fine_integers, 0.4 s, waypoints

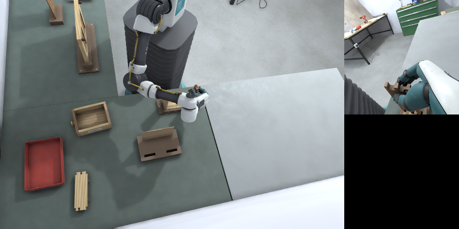R 358 -212 947, -57 57 -59, 71 70 -2, 8, tips 15 34 125, 24 57 126, 6 58 126, -10 42 60, -21 40 54. Base. Camera 482 -890 2078, -13 39 -91, 83 54 11
35775,-21186,94743,-8746,-20581,-4212,838,1508,3378,12508,2420,5679,12561,600,5752,12552,-961,4151,5989,-2132,4032,5434,0,0,0

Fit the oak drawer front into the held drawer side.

35784,-21208,94411,-8778,-20647,-4181,0,1652,4092,12338,2344,5396,12481,664,5524,12421,-970,4167,5979,-2100,4031,5420,11,-8,2
